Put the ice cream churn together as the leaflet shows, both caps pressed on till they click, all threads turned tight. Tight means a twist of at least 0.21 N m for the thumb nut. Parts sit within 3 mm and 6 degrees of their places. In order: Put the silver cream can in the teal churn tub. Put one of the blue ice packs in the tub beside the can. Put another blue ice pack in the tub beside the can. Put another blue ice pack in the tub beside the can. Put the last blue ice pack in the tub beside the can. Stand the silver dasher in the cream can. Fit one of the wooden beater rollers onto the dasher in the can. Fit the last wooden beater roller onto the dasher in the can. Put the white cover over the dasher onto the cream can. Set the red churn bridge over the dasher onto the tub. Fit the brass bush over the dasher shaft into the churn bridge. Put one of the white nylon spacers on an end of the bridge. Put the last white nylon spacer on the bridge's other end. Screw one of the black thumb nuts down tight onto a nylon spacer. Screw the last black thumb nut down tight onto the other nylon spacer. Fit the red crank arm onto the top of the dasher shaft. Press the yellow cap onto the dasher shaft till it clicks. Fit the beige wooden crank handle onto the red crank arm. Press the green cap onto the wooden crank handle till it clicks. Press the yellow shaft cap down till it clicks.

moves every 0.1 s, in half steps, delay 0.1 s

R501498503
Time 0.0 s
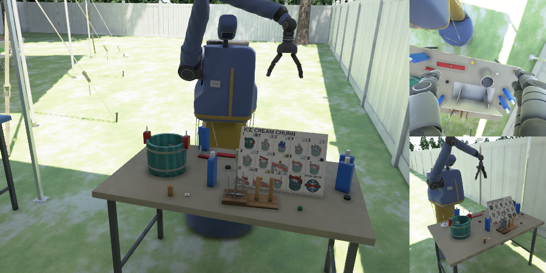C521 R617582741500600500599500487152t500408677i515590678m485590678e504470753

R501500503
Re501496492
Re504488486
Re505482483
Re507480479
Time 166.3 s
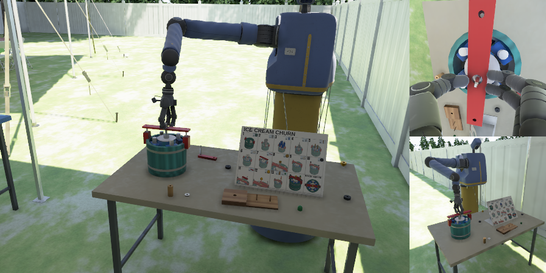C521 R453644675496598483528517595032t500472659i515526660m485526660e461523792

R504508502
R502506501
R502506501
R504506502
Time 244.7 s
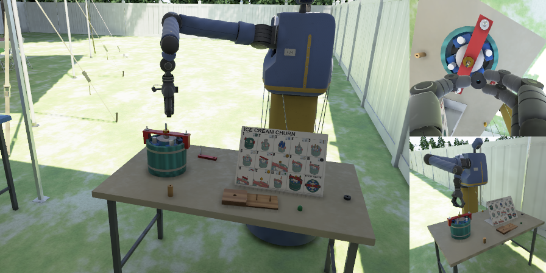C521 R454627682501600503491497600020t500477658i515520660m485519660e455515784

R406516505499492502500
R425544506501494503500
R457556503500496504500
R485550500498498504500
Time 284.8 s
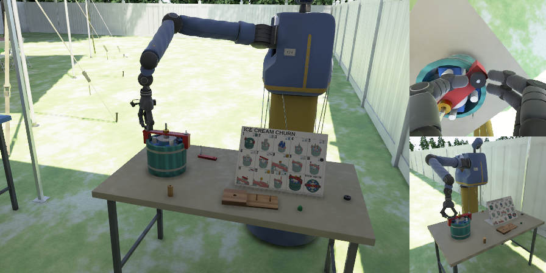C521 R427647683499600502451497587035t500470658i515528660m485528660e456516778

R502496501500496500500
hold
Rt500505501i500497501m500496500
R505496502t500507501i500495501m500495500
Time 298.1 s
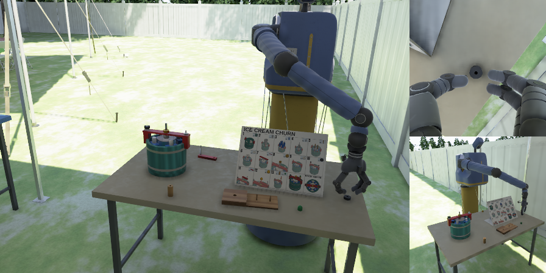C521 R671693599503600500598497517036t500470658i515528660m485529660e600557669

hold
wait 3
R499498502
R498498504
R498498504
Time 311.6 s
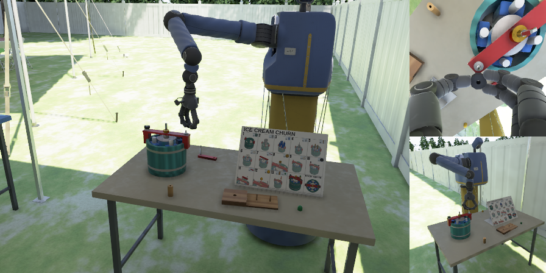C521 R483640669499600502450497587020t500477658i515519660m485519659e460513765

hold
hold
R502498501
R498498499
R495500498
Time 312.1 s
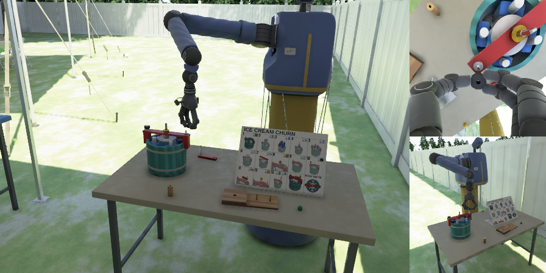C521 R483640669499600502450497587020t500477658i515519660m485519659e460513765

R493502495
R493502495
R493500497
R493500497
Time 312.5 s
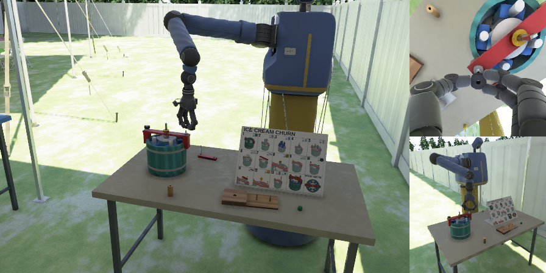C521 R481641668499600502450497587020t500477658i515519660m485519659e460513764

R493500497
R495502496
R499504497500500500500
R500506500
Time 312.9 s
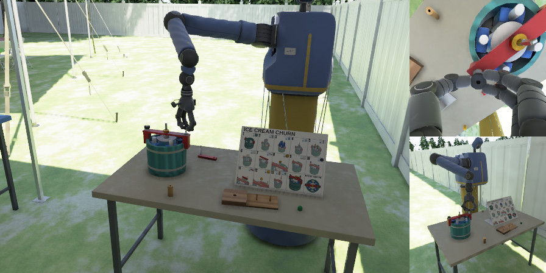C521 R479642667499600502450497587020t500477658i515519660m485519659e460514764

R502508501
R504508502
R504508502
R503508503
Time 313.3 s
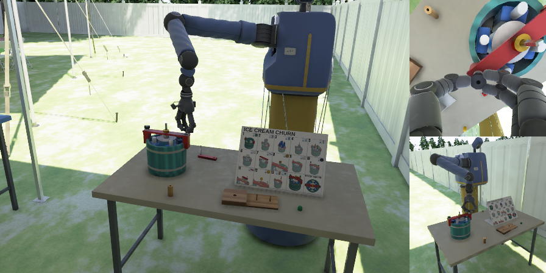C521 R479644667499600502450497587020t500477658i515519660m485519659e460515763

R503508503
R502508501
hold
R504494502
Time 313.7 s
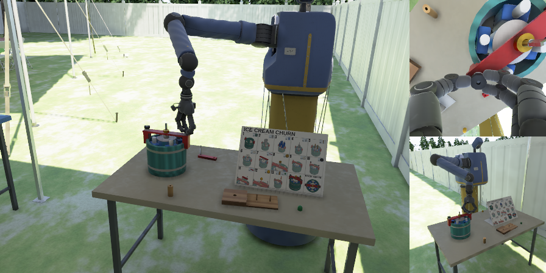C521 R479646667499600502450497587019t500477658i515519660m485519659e460516762

hold
hold
hold
hold
hold
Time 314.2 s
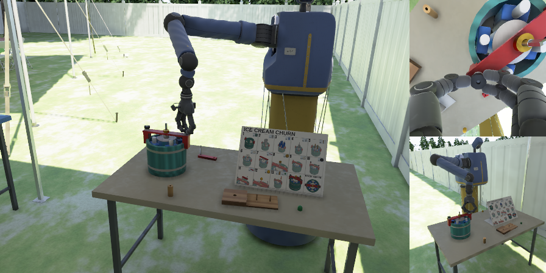C521 R479646667499600502450497587020t500477658i515519660m485519659e460516763

hold
R504496502500506500500
R504496502500540500500
R503496503501576503500
R503498503500596504500e499516497
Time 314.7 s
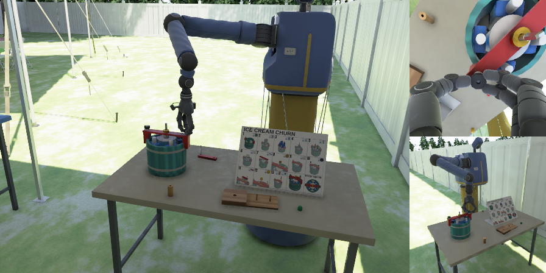C521 R479646667500600503467497595020t500477658i515519660m485519659e460517763

R503498503498600504500
R503496503498600504500
R503496503498600504500
R503498503498600504500e499518497
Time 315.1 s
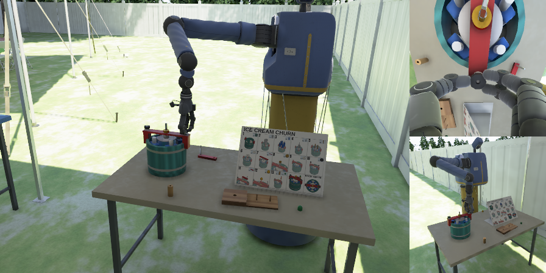C521 R479646667499600503537498593020t500476658i515518660m485519659e459520764

R505498504498602504500t500509497i500493496m500494497
R505496504498602504500
R505498504499600502500e501512498
R505498504499600502500
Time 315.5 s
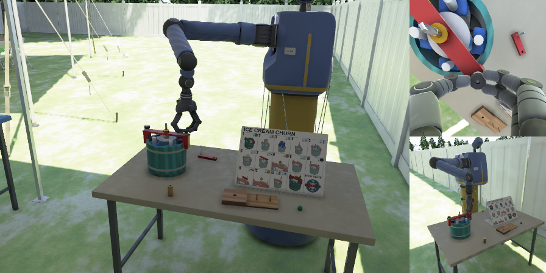C521 R479646667499600502590500544020t500476659i515518660m485518659e459523765

R505496504500600504500
R505498504500600504500
R505498502498602504500e498518499
R505498504498602504500
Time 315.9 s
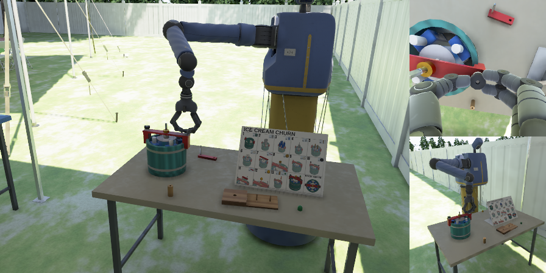C521 R479646667499600503597502474020t500476659i515518659m485518659e458526765

R507496503498600504500
R507498503498600504500e501512498
R507498503498600504500e498510499
R507496503498600504500e500514500
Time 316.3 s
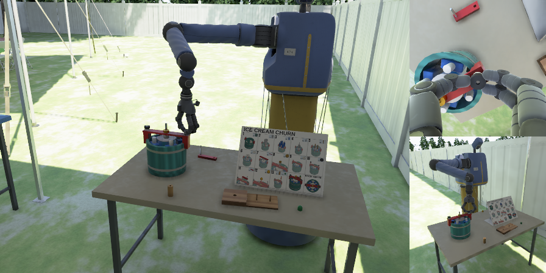C521 R479646667499600503554503416020t500476659i515518659m485518659e458528766

R506498501498600504500e497514501
R506498501498600504500
R506498501498600504500
R506498501498600504500e501514498
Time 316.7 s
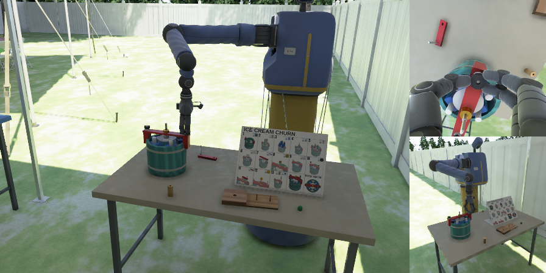C521 R479646667499600503485503401020t500476659i515518659m485519659e458530766

R506496501498600504500
R506498501498600504500t500509495i500494498m500493498
R504498500498600504500
R504496500498576504500e499504497
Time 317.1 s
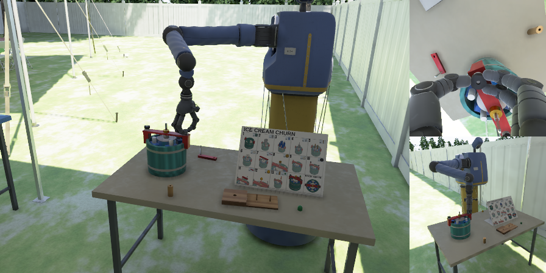C521 R479646667499600503423502436020t500477659i515519659m485519660e458533767

R504498500499536502500
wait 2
Rt500508496
Rt500504498i500497499m500497499
R503498499t500499500i500500501m500500501
Rt500498500i500501500m500502500
R502498501500492500500t500498500i500503500m500503500
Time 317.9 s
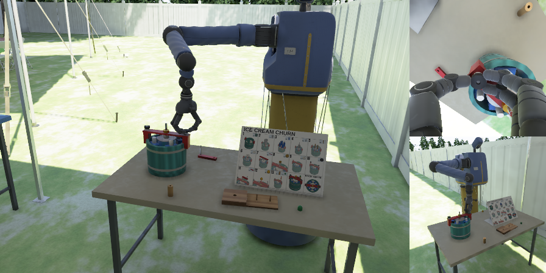C521 R479646667499600503410500457021t500476659i515519660m485520660e458533767

R502498501501458498500t500497500i500504500m500504500
R502496501501422498500t500494501i500508500m500507500
R504496502501406498500t500494500
R504496502502402496500t500498500e506464487
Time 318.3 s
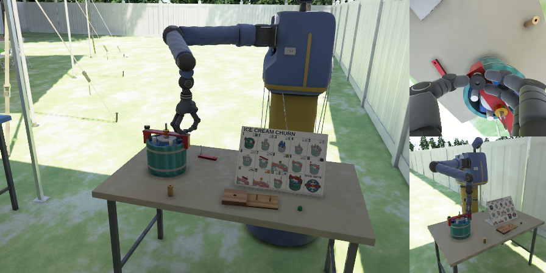C521 R479646667499600503426501433030t500472659i515524660m485524660e458533767

R504496502502404496500
R502492501501404498500e503476493
R503498503501402498500t500501500e502490496
R501496503502404496500
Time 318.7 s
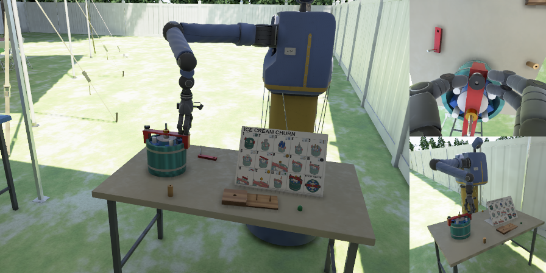C521 R479646667499600503488503401036t500470659i515528660m485528660e458527765

R502498501502404496500
R502498501502402496500e504488491
R502496501501400498500
R502494501501398498500
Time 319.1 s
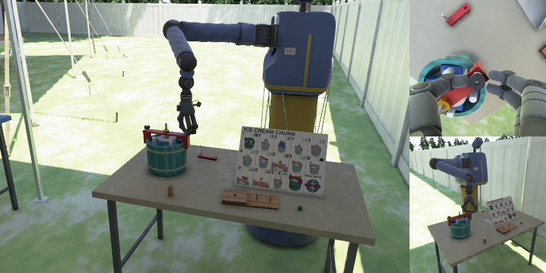C521 R479647667500600503556503417035t500470659i515528660m485528660e459525765

R503496503502398496500e503490493
R504496502502400496500
R502496501502400496500
R503498503501400498500e504490491
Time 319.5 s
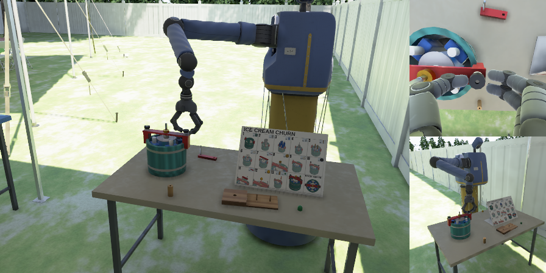C521 R479646667499600503597501477035t500470659i515528660m485528660e459522764

R502496501501404498500
R503496499501410498500
R504496502502406496500
R503496503502402496500
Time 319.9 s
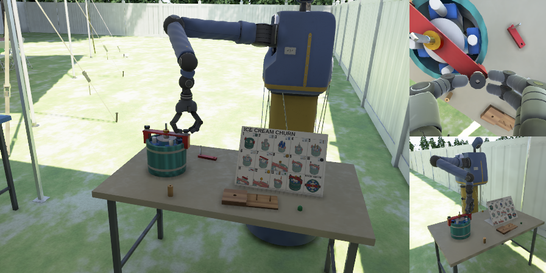C521 R479646667499600503589500545035t500470659i515528660m485528660e460519763

R503496503502400496500
R502496501502400496500
R502496501502398496500e506484492
R502498501500398496500
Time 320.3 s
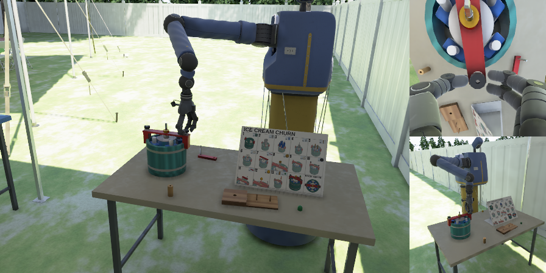C521 R479646667499600503537497593035t500470659i515528660m485528660e460517762

R504496502499400497500
R504496502501400498500e507482490
R504496502502398496500
R504494500502398496500
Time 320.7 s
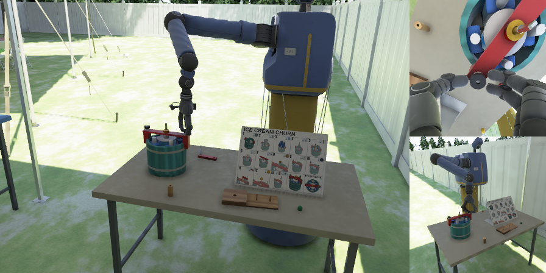C521 R479646667499600503465497594035t500470659i515528660m485528660e461513761

R501496503502398496500
R501496503501400498500e507482488
R501496503502400496500
R504496502502398496500
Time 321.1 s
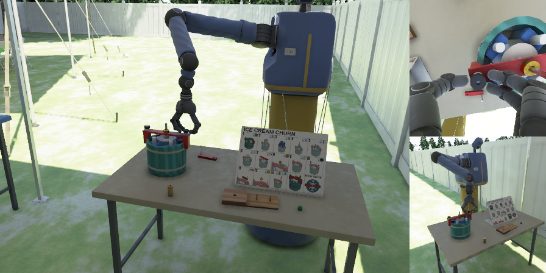C521 R479646667499600503411498545035t500470659i515528660m485528660e462509760

R504498502502398496500e508484486
R504498502501418498500
R502496501501456498500
hold
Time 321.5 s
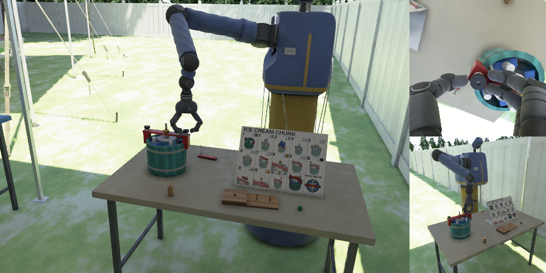C521 R479646667499600503403500477035t500470659i515528660m485528660e464505758

hold
hold
R505494504t500505500i500495500m500495500
R504494506e494514508
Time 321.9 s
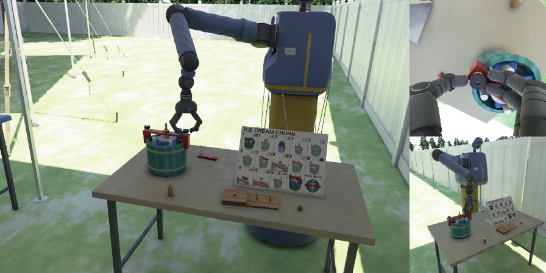C521 R479646667499600503404500472035t500470659i515528660m485528660e464505758

Ri500495500m500495500e492520508
Rt500503500i500495500m500495500
R502496501499502502500i500501500m500495500
R504498502499508502500t500498500i500501500m500495500
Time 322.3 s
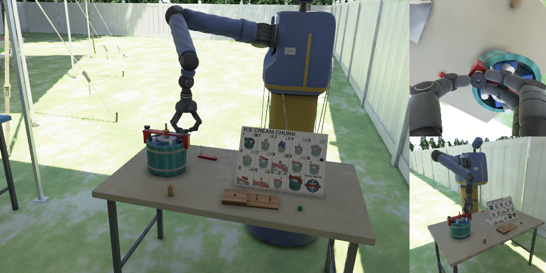C521 R479646668499600503404500472025t500475659i515522660m485522660e463507759

R504496502499542502500m500498500
R504498502499580502500t500503498i500496499m500497498
R504498502498598504500t500507497i500494498m500496497
R502496501498602504500t500509496i500492497m500494497e494524504
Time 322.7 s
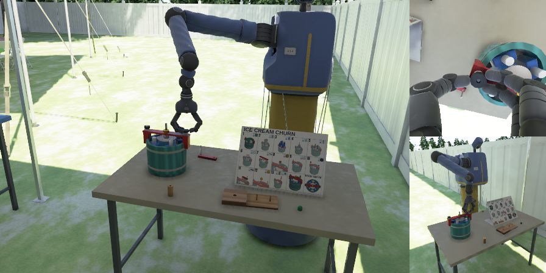C521 R479646668499600503401499511023t500475658i515522660m485519660e462509760

R501496503498600504500t500508496i500493497m500493497
R501496503498602504500
R501496503498600504500t500509497i500493498e497520503
R501496503498602504500
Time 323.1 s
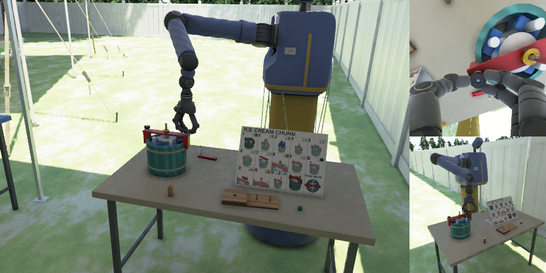C521 R479646667499600503434497575020t500476658i515520659m485517659e461514762

R503494503498602504500t500509496
R502496505498602504500e497518501
R500496504500600504500
R502496505500600504500
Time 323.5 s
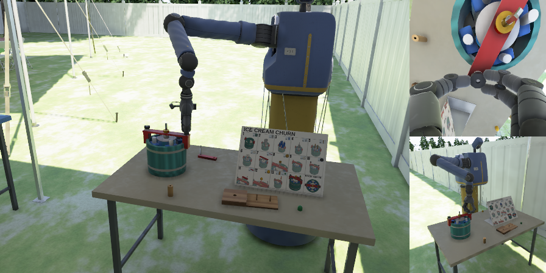C521 R479646667499600503502497600020t500476658i515519660m485517659e460517763

R502496505498600504500
R501496507498598504500e497512501
R501496507498596504500e501498498
R504496506498594504500
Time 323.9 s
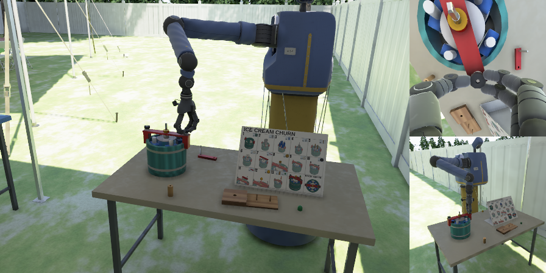C521 R479646667499600503568498573020t500476659i515519660m485517659e459520764

R504496506498596504500
R503496508498600504500e497520501
R503496508498602504500
R504496506498600504500e499514502
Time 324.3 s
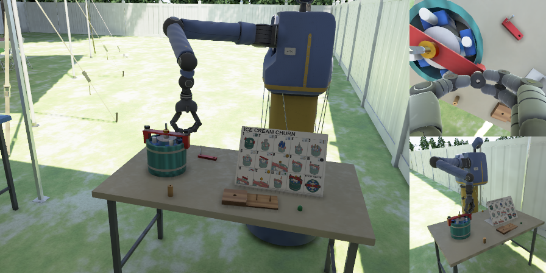C521 R479646667499600503599501511020t500476659i515519660m485517659e459522764

R504496506498600504500
R504496506498600504500
R504496506498602504500e497518503
R506496507498602504500
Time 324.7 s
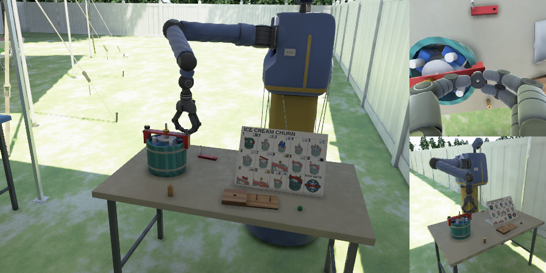C521 R479646667499600503581502441020t500476659i515519660m485517659e459525765

R507498505498600504500e498512499
R507496505498602504500e502512496
R507496505498602504500e500512500
R507496503498602504500e501518498
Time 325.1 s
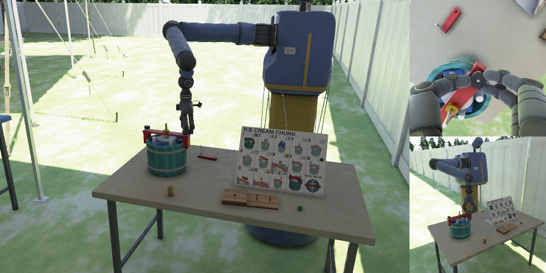C521 R479646667499600503520503402020t500477659i515519660m485518659e458526766

R505496502500600504500i500493497m500494499e499514497
R505496502500600504500
R506496501498600504500
R506496501498602504500e501512498
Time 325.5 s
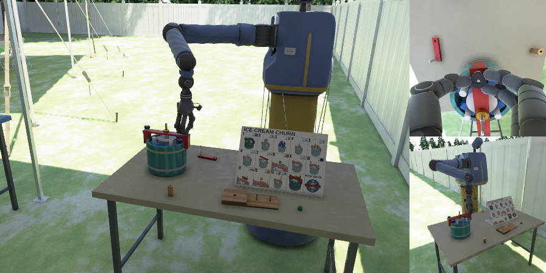C521 R479646668499600503449502414020t500477659i515520660m485518660e458529766

R505496502498596504500
R504496500500564504500
hold
R504496500500504500500t500508496i500494497m500495498
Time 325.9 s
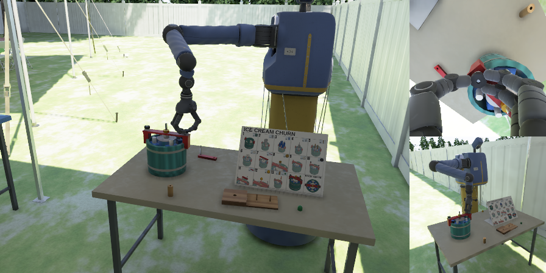C521 R479646668499600503411500454020t500477659i515520660m485518660e458532767

Ri500493497
Rt500506497i500495498m500497499
R503496499t500502499i500498499m500499500e500494496
R501496498t500499500i500501500m500501500e504490491
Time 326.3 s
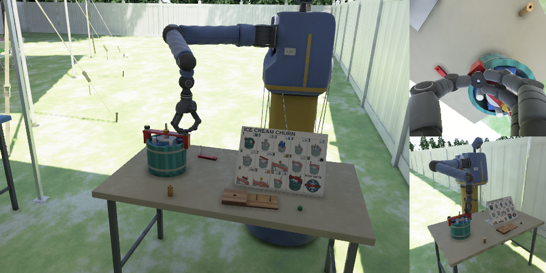C521 R479646668499600503411501455020t500477659i515520660m485518660e458532767

Rt500498500i500502500m500502500e505486489
R503496499500494500500t500498499i500503500m500503500
R503494499501462498500t500497500i500504500m500504500e503488493
R501500503501426498500t500494500i500506500m500509500
